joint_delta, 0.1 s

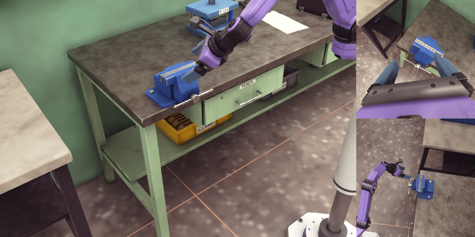R joints 38 -28 29 104 -68 47 -95, 513 -309 1050, 17 -72 -67, -77 -52 37, 94. Camera 1057 443 1547, -43 -68 -60, -82 58 -6

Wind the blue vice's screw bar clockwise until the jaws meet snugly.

done
